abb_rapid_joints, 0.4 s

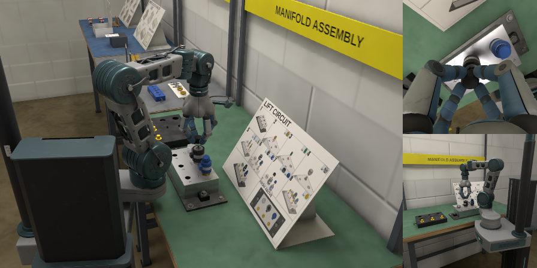R joints 96 -47 -24 125 0 79 -165, 182 -328 1065, 0 -1 -100, -44 90 -1, 25, tips 0 -20 157, 21 0 157, 0 23 157, -22 0 157. Torso joints 577. Base. Camera -922 -248 1701, 87 -7 -49, -7 -100 1
MoveAbsJ [96.5,-47.5,-24.2,124.5,0.4,79.3,-165.5], vmax, fine, tool0;
g_MoveTo 24.8;
Set_thumb [0.0,-20.4,156.6];
Set_index [21.4,0.0,157.1];
Set_middle [0.0,23.4,156.7];
Set_ring [-22.4,0.0,156.8];
Set_torso [577.0];
Set_base [0.0,0.0,0.0];

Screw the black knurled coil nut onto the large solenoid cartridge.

MoveAbsJ [96.6,-47.8,-24.0,124.6,1.1,79.5,-166.6], vmax, fine, tool0;
g_MoveTo 9.8;
Set_thumb [0.0,-15.4,154.6];
Set_index [12.4,0.0,153.1];
Set_middle [0.0,14.4,152.7];
Set_ring [-14.4,0.0,152.8];
